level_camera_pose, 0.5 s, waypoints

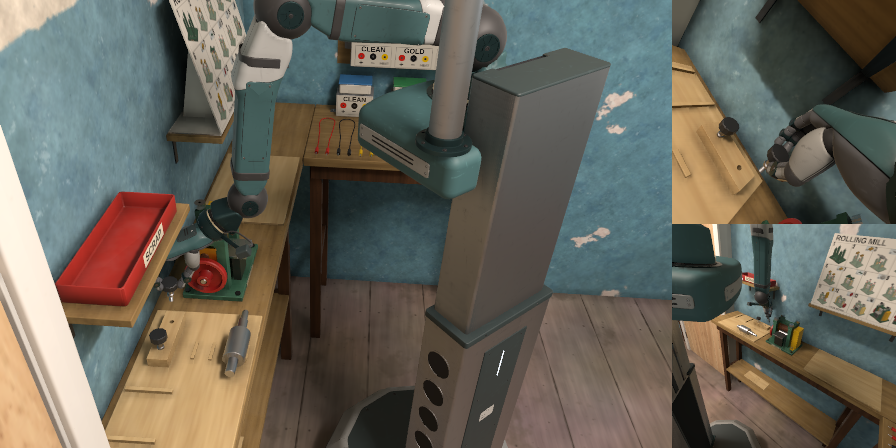R -311 769 870, -29 96 -2, -91 -28 -30, 25, tips 15 26 124, 24 66 125, 7 65 125. Base. Camera 890, 1 58 81, 100 -2 0
R422692468471596498409472470025t500500500i500500500m500500500 B500500500

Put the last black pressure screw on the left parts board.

R421699463472596497410472468011t502527491i498487496m499487495
